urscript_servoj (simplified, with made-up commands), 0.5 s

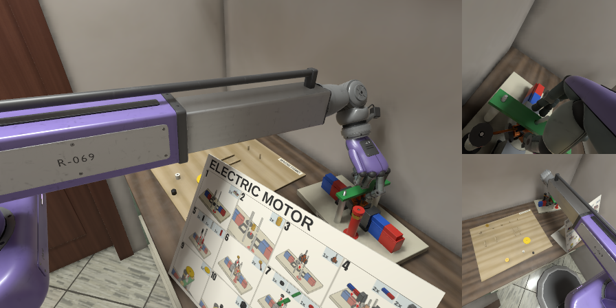R joints 3 85 293 -35 -89 99, 821 -146 120, 2 3 -100, -17 -98 -3, 35, tips 15 21 122, 23 71 124, 7 71 123, -8 28 67, -18 32 59. Torso joints 696. Base. Camera 282 -422 584, 41 72 -57, 86 -51 -3
servoj([0.0530, 1.4790, 0.293, -0.6082, -1.5494, 1.7331])
rq_move(160)
set_thumb([0.015, 0.021, 0.122])
set_index([0.023, 0.071, 0.124])
set_middle([0.007, 0.071, 0.123])
set_ring([-0.008, 0.028, 0.067])
set_little([-0.018, 0.032, 0.059])
set_torso([0.696])
set_base([0.000, 0.000, 0.0000])

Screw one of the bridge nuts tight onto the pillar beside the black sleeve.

servoj([0.0532, 1.5061, 0.291, -0.6080, -1.5713, 1.7176])
rq_move(157)
set_index([0.023, 0.074, 0.123])
set_middle([0.007, 0.073, 0.123])
set_ring([-0.009, 0.031, 0.077])
set_little([-0.018, 0.031, 0.069])
set_base([0.000, 0.000, 0.0004])
